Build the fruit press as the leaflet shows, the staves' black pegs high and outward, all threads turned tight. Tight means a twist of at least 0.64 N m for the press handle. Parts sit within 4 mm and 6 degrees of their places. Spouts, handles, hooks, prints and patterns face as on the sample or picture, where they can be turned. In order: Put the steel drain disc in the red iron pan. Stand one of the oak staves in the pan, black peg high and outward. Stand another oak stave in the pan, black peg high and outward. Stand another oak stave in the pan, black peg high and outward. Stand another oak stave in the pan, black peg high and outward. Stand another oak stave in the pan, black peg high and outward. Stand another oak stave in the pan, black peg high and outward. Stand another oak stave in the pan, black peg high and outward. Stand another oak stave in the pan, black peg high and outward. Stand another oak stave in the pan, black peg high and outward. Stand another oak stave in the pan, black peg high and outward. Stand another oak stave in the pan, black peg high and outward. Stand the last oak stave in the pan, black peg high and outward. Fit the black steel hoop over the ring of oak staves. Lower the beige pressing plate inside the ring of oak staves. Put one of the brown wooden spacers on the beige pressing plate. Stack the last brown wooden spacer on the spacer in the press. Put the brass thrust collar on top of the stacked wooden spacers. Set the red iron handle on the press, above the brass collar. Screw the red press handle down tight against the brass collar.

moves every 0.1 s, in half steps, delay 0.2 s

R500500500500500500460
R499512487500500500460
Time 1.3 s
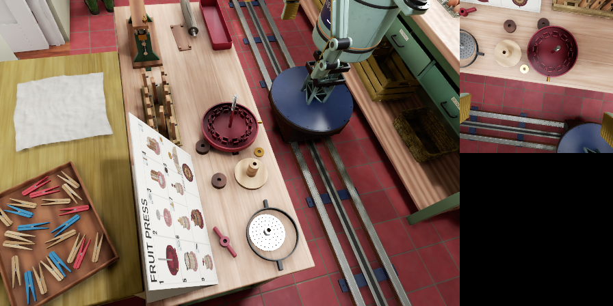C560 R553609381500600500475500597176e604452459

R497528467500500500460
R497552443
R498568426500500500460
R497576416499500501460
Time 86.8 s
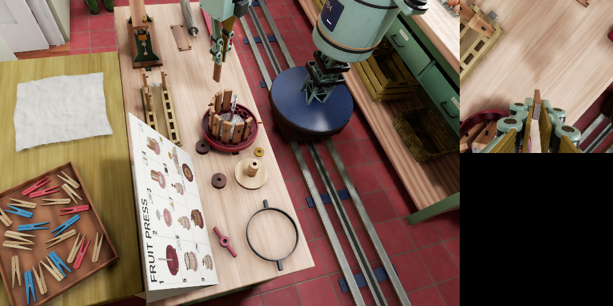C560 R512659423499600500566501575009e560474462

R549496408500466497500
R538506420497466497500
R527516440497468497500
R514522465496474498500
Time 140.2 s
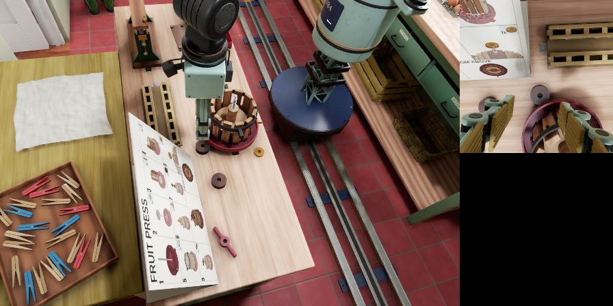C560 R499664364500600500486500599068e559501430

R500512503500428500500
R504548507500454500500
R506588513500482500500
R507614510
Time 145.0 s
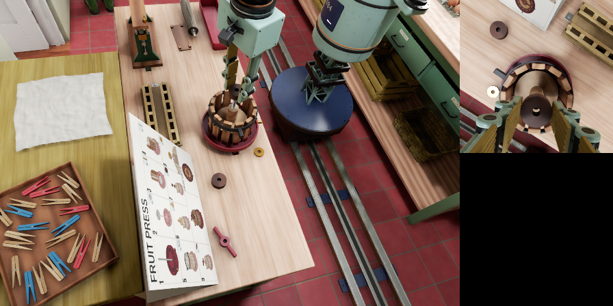C560 R521650384500600500436500577044e573477443

R500512500
R500510500
hold
hold
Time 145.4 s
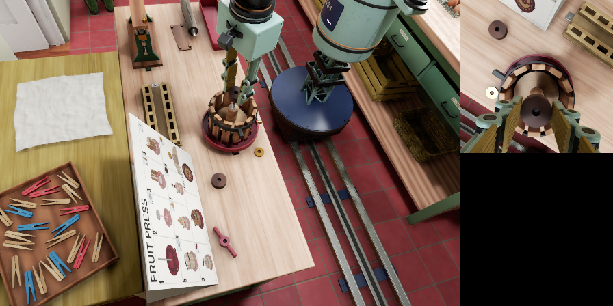C560 R521652384500600500436500577044e572479442

hold
R500524500
R500546500
R500556500
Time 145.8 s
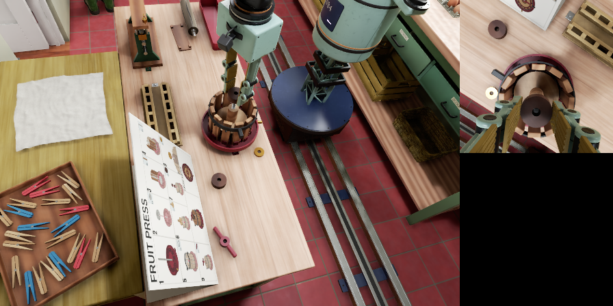C560 R521653384500600500436500577044e572479442

R501542501
R500528500
R500518500
hold
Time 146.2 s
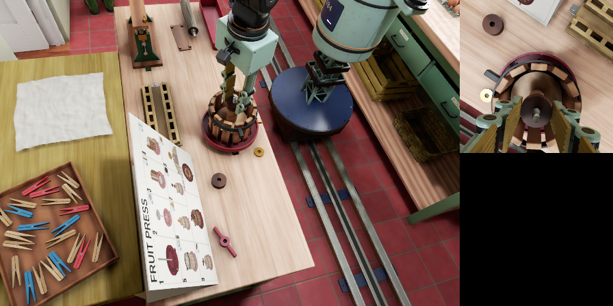C560 R521663384500600500436500577044e569484438

hold
R500500500
hold
R500500500500500500515
hold
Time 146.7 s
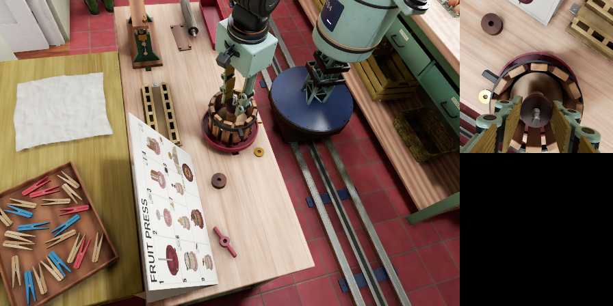C560 R521664384500600500436500577044e568486437

hold
hold
hold
hold
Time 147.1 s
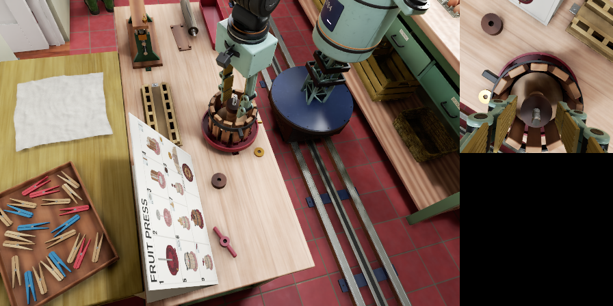C560 R521664384500600500436500577060e568486437

R499474499
R499444496500500500508
R498422480
R493426460
R488460433
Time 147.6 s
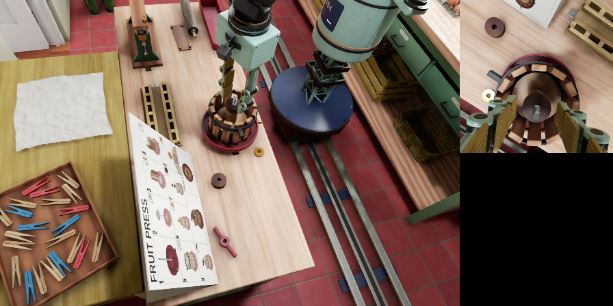C560 R521657383500600500436500577060e570482439

R484500414
R484538404
R486550407
R486556413
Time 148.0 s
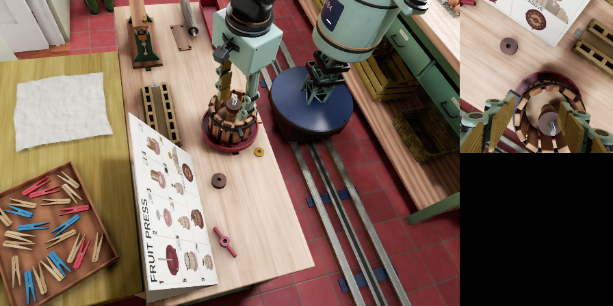C560 R519651369500600501436500577068e573483436

R486562416
R486570421
R487576429
R490586439
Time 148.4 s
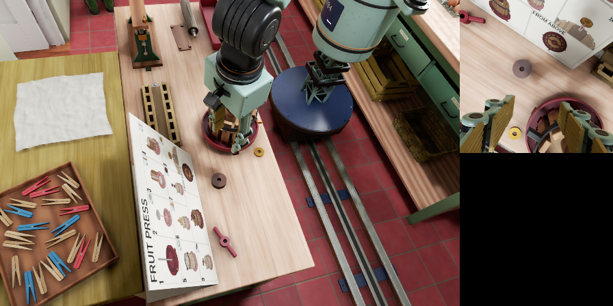C560 R516662351501600502436499577068e569499423

R493590450
R495584467
R495572480
R498548491
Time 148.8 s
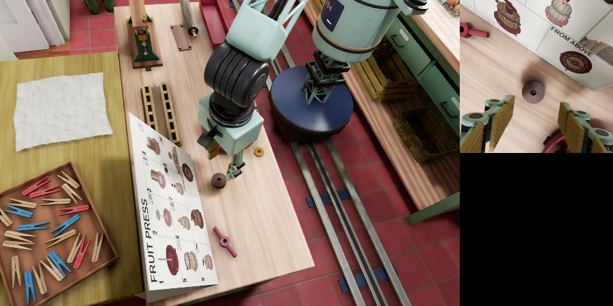C560 R514679339501600502436499577068e566517412

R500530497
R500514500
R500506500
hold
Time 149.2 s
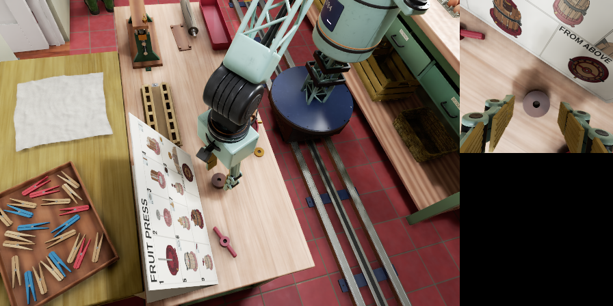C560 R514688338500600501436500577068e564525409

hold
R500514500
R500528500
R500536500
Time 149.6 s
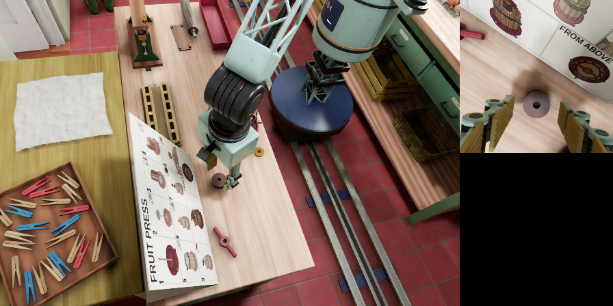C560 R514689338500600500436500577068e564525409

R500530500
R500522500
R500518500499500501466
R500510500
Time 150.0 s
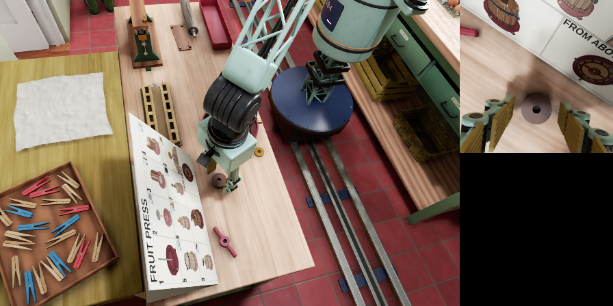C560 R514695338500600500436500577068e563529407

R500504500
R500502500
hold
hold
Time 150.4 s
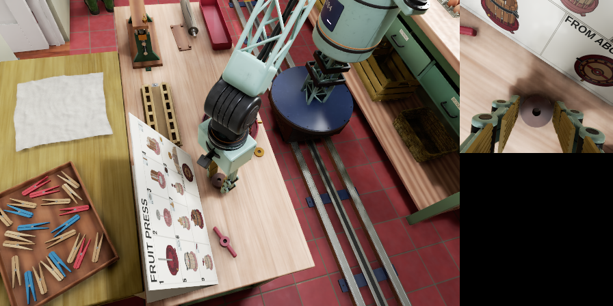C560 R514697338500600500436500577045e563530407

hold
hold
R500474500500504500500
R500444503500510500500
R501412507501514499500
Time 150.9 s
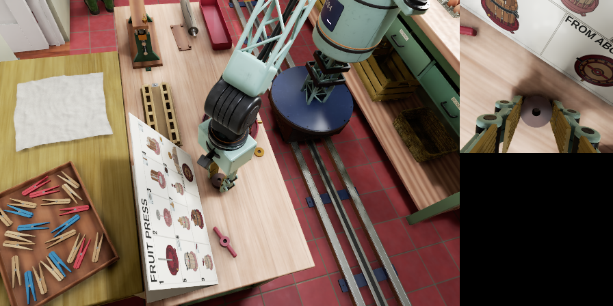C560 R514697338500600500436500577044e563530407

R501400513501516499500
R504396526501516499500
R507398540501518499500
R507408553503518497500
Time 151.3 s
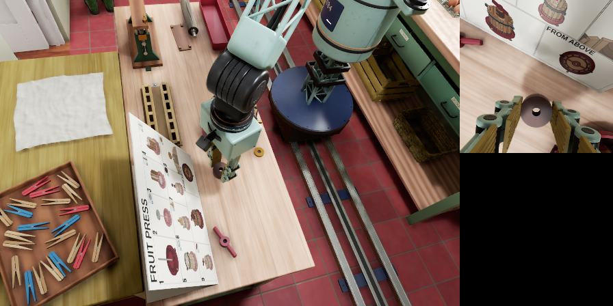C560 R514679340499600499444500583044e565518412

R511416563503518497500
R513424574503518497500
R514430581503516497500
R514436587504516496500
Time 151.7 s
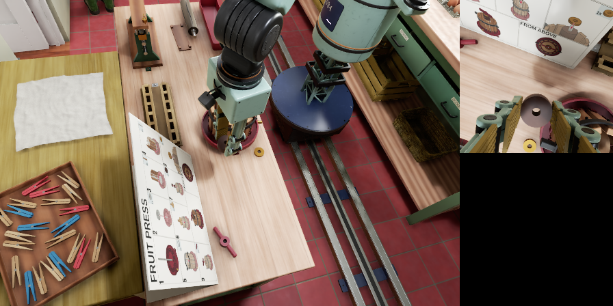C560 R516660351499600498456501590044e569500422

R515440591506518497500
R515448594504518499500
R515460591504518499500
R512490576503518497500
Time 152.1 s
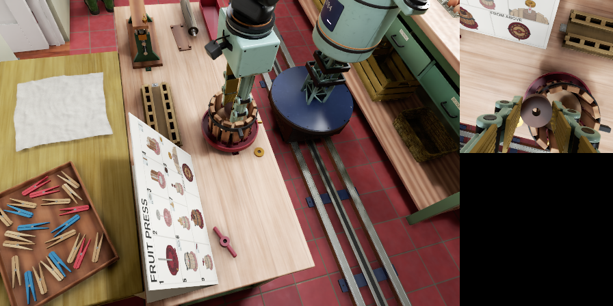C560 R519647369499600498467501594044e573483435

R509520551504516496500
R504534526506514497500
R502526509504510499500
R501514501
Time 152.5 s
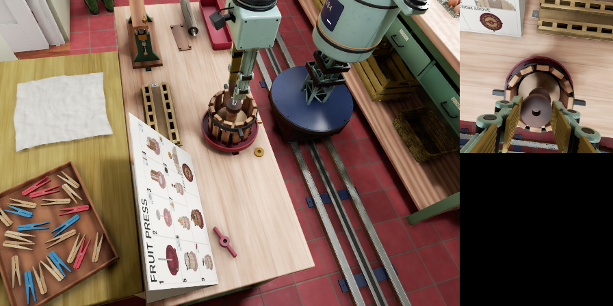C560 R521647383500600499479501598044e575475445

R500508500500502500500
hold
hold
R497502500
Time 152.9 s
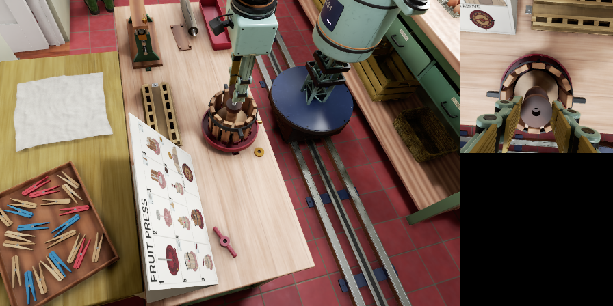C560 R522649384500600500483500598044e573477443

R497504500
R500508500
R500510500
R500512500
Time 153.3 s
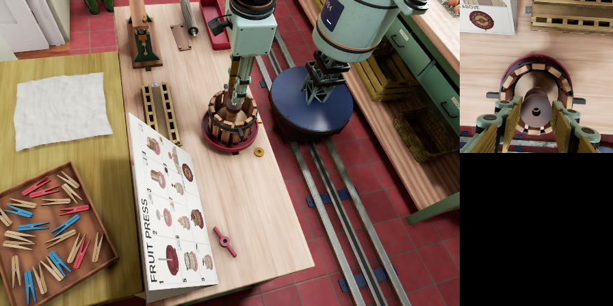C560 R521650384500600500483500598044e573477443

R500512500
R501508501
R500504500
hold
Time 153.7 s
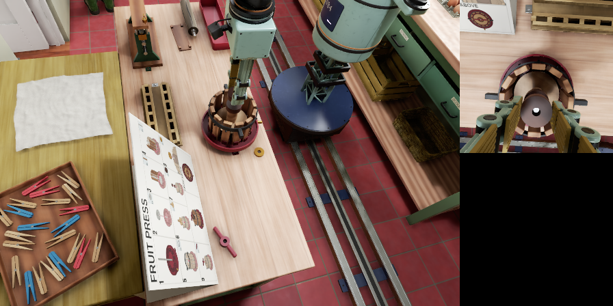C560 R521652384500600500483500598044e572479442

hold
R501512501
R501524501
R500530500
R500526500
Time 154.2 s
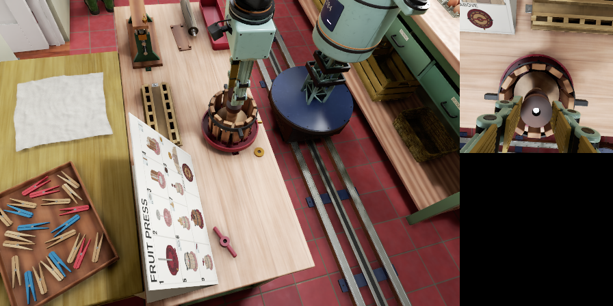C560 R521653384500600500483500598044e572479442

R500520500
R500516500
hold
hold
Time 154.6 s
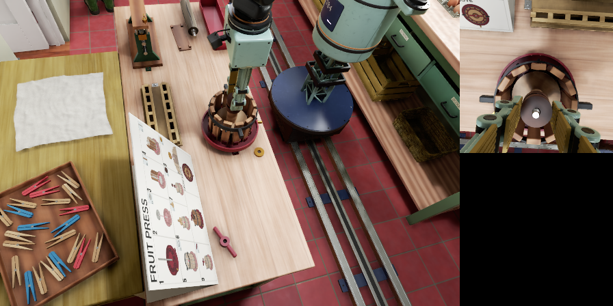C560 R521659384500600500483500598044e570482439

hold
hold
R500500500500500500515
hold
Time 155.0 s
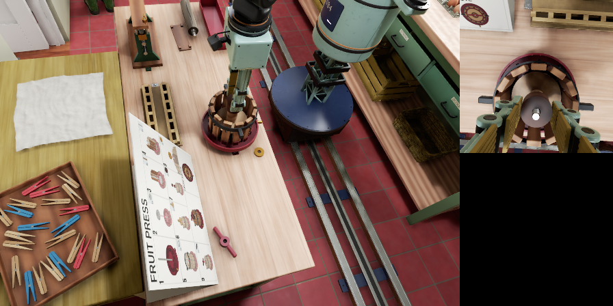C560 R521660384500600500483500598044e570483439

hold
hold
hold
hold
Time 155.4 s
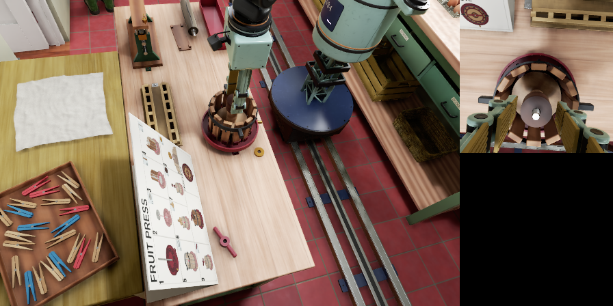C560 R521660384500600500483500598059e570483439

R500474500500504500500
R504448496500510500496
R528434480500522500500
R553446460500532500500
R574484444501538499500
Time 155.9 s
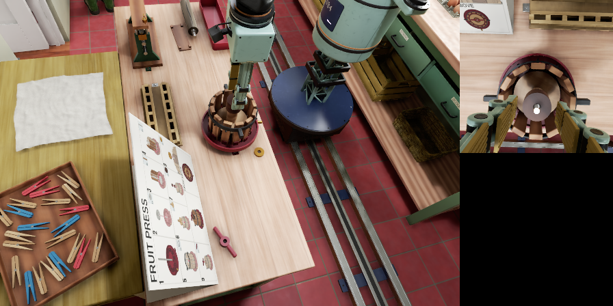C560 R522653383500600500488500599059e572480441

R581520440501538499500
R575558443500538500500
R563576454500536500500
R546592467499530499500
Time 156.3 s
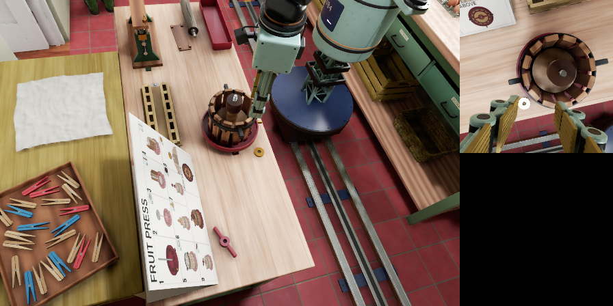C560 R537652372500600500515500599055e581477437

R528606477499522499500
R515610489
R506610495
R500596500496500498500
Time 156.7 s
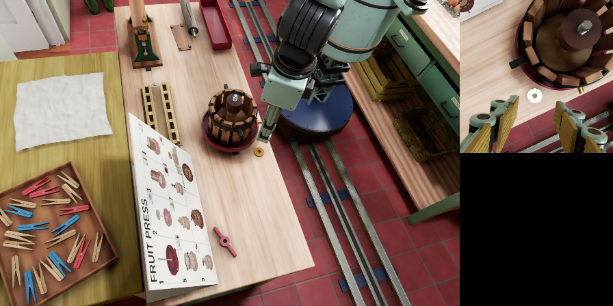C560 R546671366499600502534499594055e583488424

R500572500
R499544501
R500526500
R501514501
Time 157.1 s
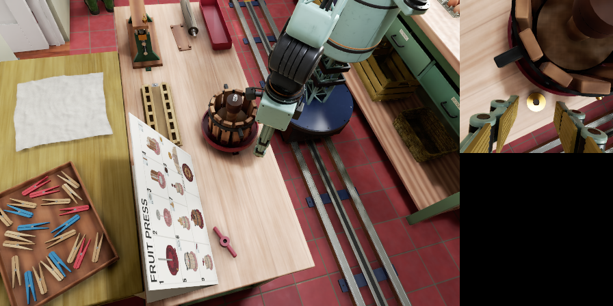C560 R546689365500600501534499594055e578501415

hold
R500502500
hold
hold
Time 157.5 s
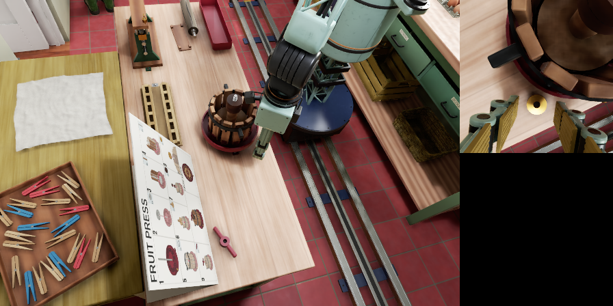C560 R546692365500600500534500594055e577504414

R499510501
R499518501
R500524500
R501520499
R500518500
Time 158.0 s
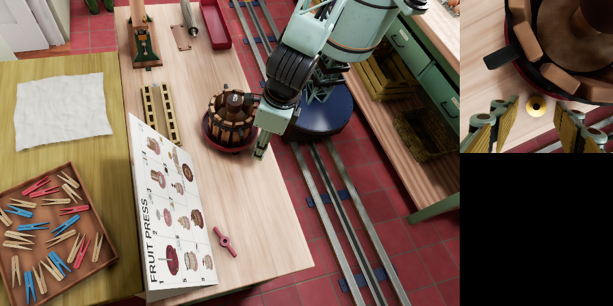C560 R546694365500600500534500594055e576505413

R500516500500500500467
R500510500
R500506500
hold
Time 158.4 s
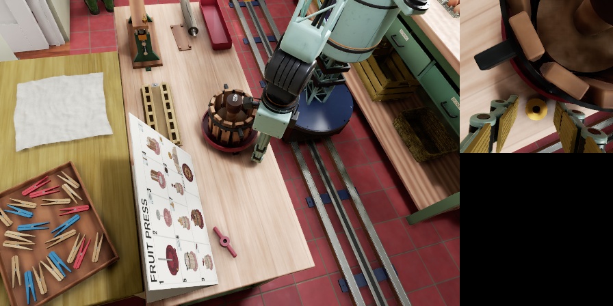C560 R546698365500600500534500594055e575508412

hold
hold
hold
hold
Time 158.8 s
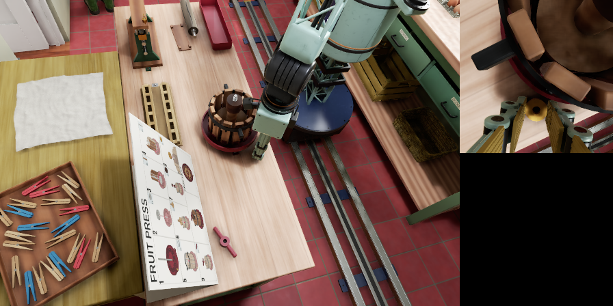C560 R546698365500600500534500594031e575509411

R500472500
R500442500
R500412500
R500404500
R497398503
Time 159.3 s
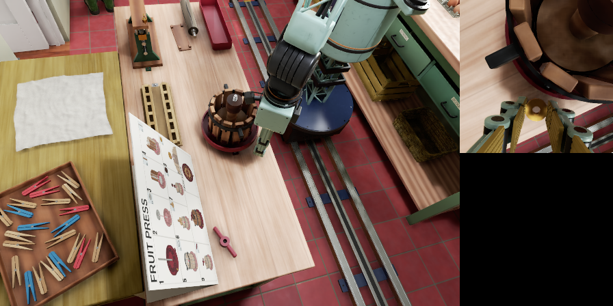C560 R546690365500600499534501594031e576504414

R493394507
R481400515501506499500
R469404523501512499500
R453416534501516499500
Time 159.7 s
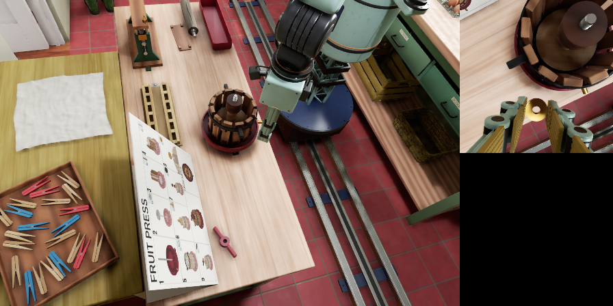C560 R545669366500600499534501594031e581490423

R440430544503520500500
R428446552503522500500
R426458556503522500500
R434478549501522501500
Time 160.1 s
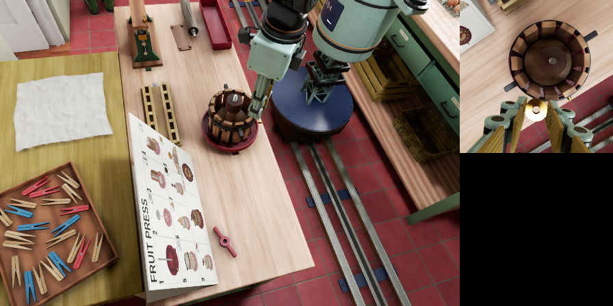C560 R535652374500600499546501589031e581479435

R449492539501522501500
R469508523501518501500
R487514509501514501500
R497514500
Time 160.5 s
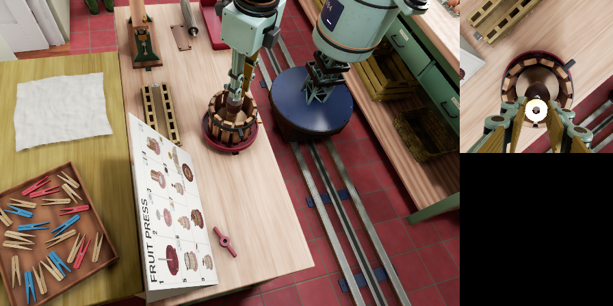C560 R522648383501600499560500580031e575476443

R501506499501504501500
R500502500
hold
R500500500
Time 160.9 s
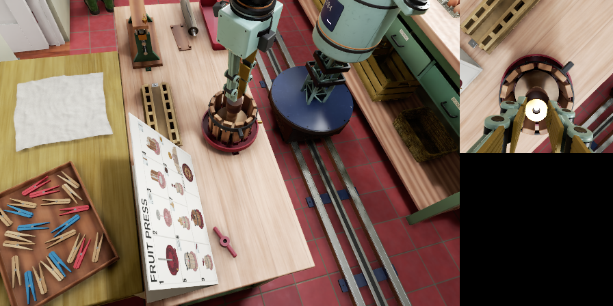C560 R521650384500600500564500577031e573477443

hold
hold
R500502500
R500506500
R500510500
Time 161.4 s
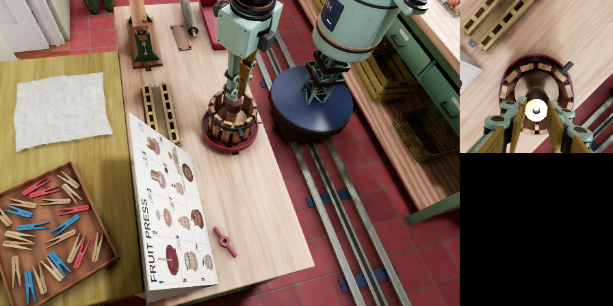C560 R521650384500600500564500577031e573477443

R500512500
R500512500
R500512500
R501512501
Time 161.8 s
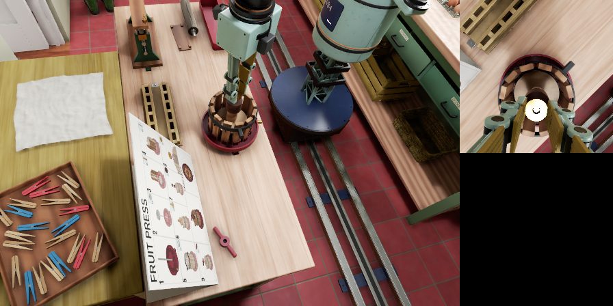C560 R521652384500600500564500577031e572478442

R500512500
R500510500
R500510500
R500508500
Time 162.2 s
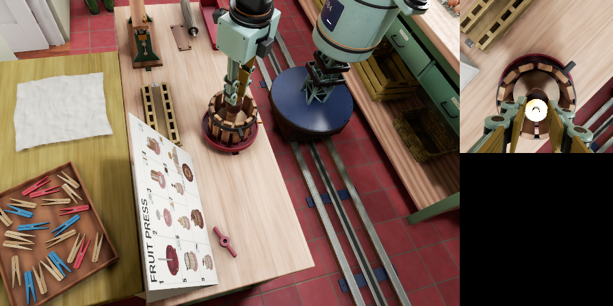C560 R521655384500600500564500577031e572480441

hold
hold
R500500500500500500515
hold
hold
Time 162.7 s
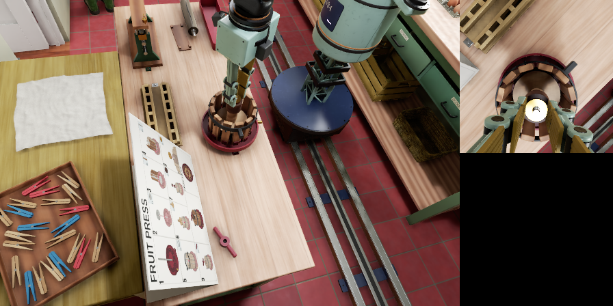C560 R521656384500600500564500577031e571481440

hold
hold
hold
R501474499500502500500
R501450489500504500496
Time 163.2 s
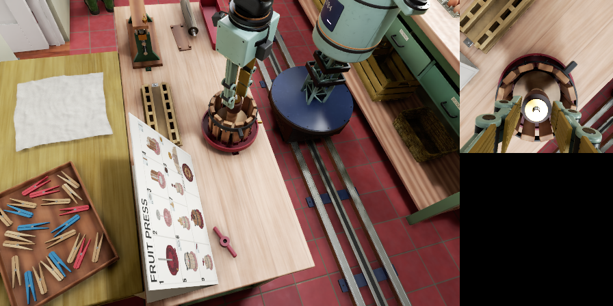C560 R521656384500600500564500577046e571481440

R499446457500506500500
R497472422500508500500
R496510401501510499500
R498534397500510500500
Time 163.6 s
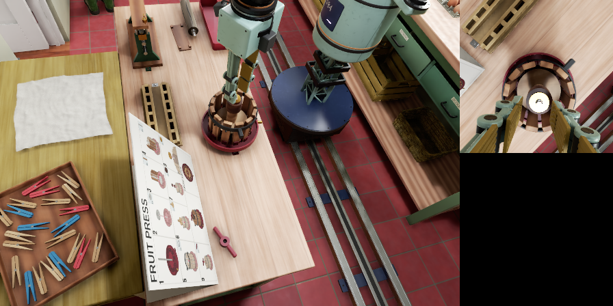C560 R521648381500600499566501575042e574478442

R494550395499510501500
R497550395499508501500
R497548395497508503500
R495552394496510501500
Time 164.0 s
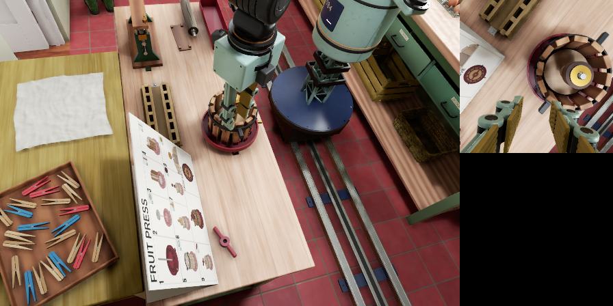C560 R521653360501600501571499570042e573490429

R497550395496510501500
R494552395496508501500
R497550395494508503500
R497552395494510503500
